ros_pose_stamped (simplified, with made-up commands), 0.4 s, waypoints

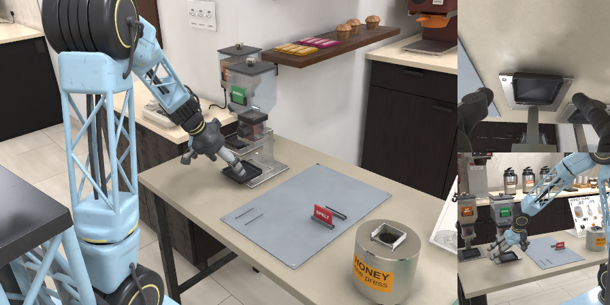R 606 192 80, 51 -8 -86, 16 99 0, 113, tips 0 -70 176, 30 124 158, 0 67 178, -30 122 159. Base. Camera -205 -549 697, 66 59 -47, 64 -77 -6
pose: {position: {x: 0.6058, y: 0.1916, z: 0.0805}, orientation: {x: 0.080, y: 0.960, z: -0.020, w: 0.267}}
gripper: {position: 0.1131}
thumb: {thumb_x: 0.0000, thumb_y: -0.0698, thumb_z: 0.1764}
index: {index_x: 0.0303, index_y: 0.1235, index_z: 0.1577}
middle: {middle_x: 0.0000, middle_y: 0.0666, middle_z: 0.1784}
ring: {ring_x: -0.0303, ring_y: 0.1225, ring_z: 0.1586}
base: {forward: 0.0000, left: 0.0000, turn_left: 0.000}

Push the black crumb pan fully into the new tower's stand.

pose: {position: {x: 0.6043, y: 0.1917, z: 0.0809}, orientation: {x: 0.080, y: 0.961, z: -0.020, w: 0.264}}
gripper: {position: 0.1169}
thumb: {thumb_x: 0.0000, thumb_y: -0.0712, thumb_z: 0.1758}
index: {index_x: 0.0303, index_y: 0.1244, index_z: 0.1569}
middle: {middle_x: 0.0000, middle_y: 0.0691, middle_z: 0.1779}
ring: {ring_x: -0.0303, ring_y: 0.1242, ring_z: 0.1570}
base: {forward: 0.0001, left: 0.0000, turn_left: 0.000}
